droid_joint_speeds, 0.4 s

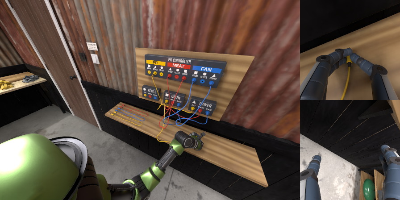R joints 6 -40 132 18 -63 27, 383 -245 737, 85 -24 -47, 23 -63 74, 126, tips 0 -75 146, 12 74 147, -12 74 147. L joints -24 16 103 26 -72 66, 668 -58 878, 86 -12 -50, -31 -89 -33, 0, tips 0 9 144, 12 -3 145, -12 -13 146. Torso joints 491. Base. Head 27 34. Camera 110 40 1515, 73 38 -57, 46 -89 0

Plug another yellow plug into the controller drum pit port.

[0.00, 0.00, 0.00, 0.00, 0.00, 0.00, 0.00, 0.000, 0.000, 0.000, 0.000, 0.000, 0.000, 0.000, 0.000, 0.000, -0.29, -0.07, 0.10, -0.72, 0.16, 0.79, 1.00, 0.000, 0.000, 0.000, 0.000, 0.000, 0.000, 0.000, 0.003, 0.000, 0.000, 0.000, 0.000, 0.000, 0.00, 0.00]
